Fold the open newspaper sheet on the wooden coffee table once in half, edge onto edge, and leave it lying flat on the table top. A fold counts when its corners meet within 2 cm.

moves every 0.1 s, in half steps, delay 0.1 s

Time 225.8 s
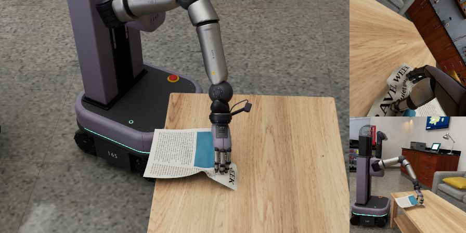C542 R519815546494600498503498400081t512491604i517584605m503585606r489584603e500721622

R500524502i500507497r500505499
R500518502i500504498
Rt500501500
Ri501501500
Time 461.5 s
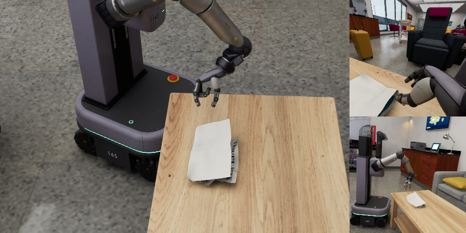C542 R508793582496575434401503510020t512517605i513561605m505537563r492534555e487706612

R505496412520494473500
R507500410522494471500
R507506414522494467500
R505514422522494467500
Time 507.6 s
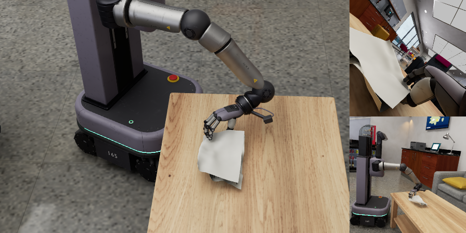C542 R515816573459585469417450475030t514518604i517560606m504561605r489560602e501741615

R496504500507496488500
R496504500511494481500t497491501
R494506498513494477500t499495501
R494506498513494477500t501498501
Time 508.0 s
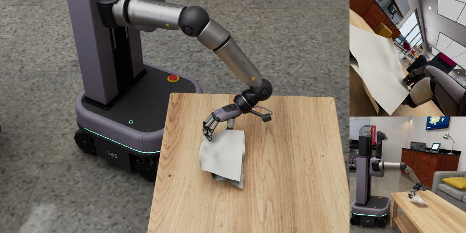C542 R514816572467590472414459470029t513518604i517560606m504560605r489560602e500735614

R494506498513492477500t502498501
R496506498511494481500t501497501
hold
R498504500t500495501
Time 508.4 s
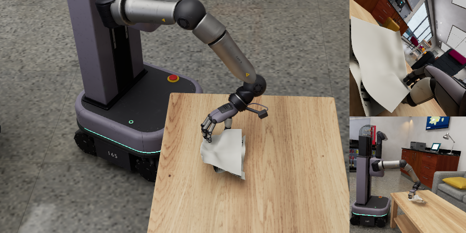C542 R514817572478595477411471465028t514520604i517560606m504560605r489560602e497729611

Rt500493501
Rt500491501
Rt499489501
Rt499489501
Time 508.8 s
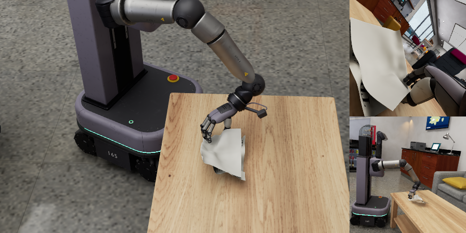C542 R514817572479595477411471465028t514519605i517560606m504560605r489560602e497728611

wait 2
Rt499491500
R502504502498498502500
R504504502489494511500t499492500
R506502502481488523500
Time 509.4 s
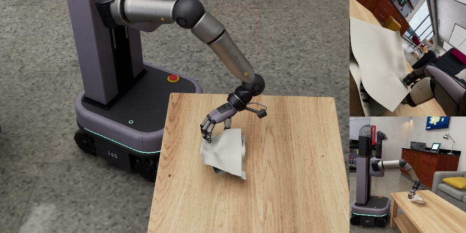C542 R514817572478594475411470465030t513518604i517559606m504560605r489560602e497729612

R508500504476484531500
R510500505472482534500
R510502507472480536500
R510502507470480536500t499494501e524564539
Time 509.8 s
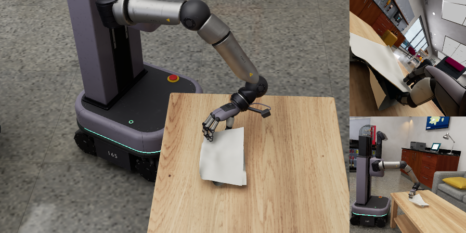C542 R515816572465585460422450463031t513517604i517559606m504561605r489560602e502736619

R510502507472480536500t500495501e518564533
R510504505470480536500t500496502
R510504505470480536500
R510504507470482536500
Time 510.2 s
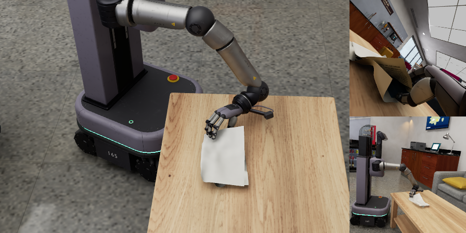C542 R516815572455569443438430465029t513519605i517559606m504561605r489560602e505746624

R510504507470482536500t500494500
R508504508474482533500t502496500
R506502506481486523500t502497500
Rt502497500
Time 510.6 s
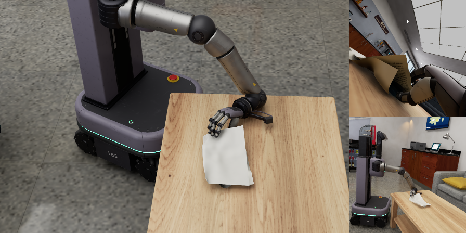C542 R518814573451551430454416471030t514518605i517559606m504561605r489560602e505755629

hold
R496514504
hold
R504504498500500500500
hold
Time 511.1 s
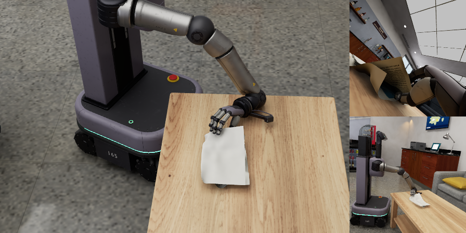C542 R518813572451549427455415473031t515517605i517559606m504561605r489560602e505756629

hold
hold
hold
R502502498
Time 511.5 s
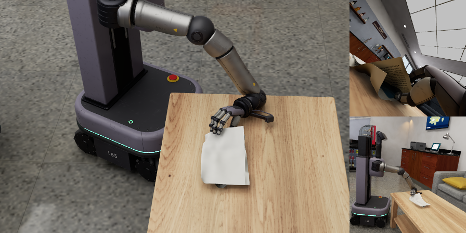C542 R519813572452549427455415473031t515517605i517559606m504561605r489560602e505756629

R502494500
R502488500
R500482500
R500482502
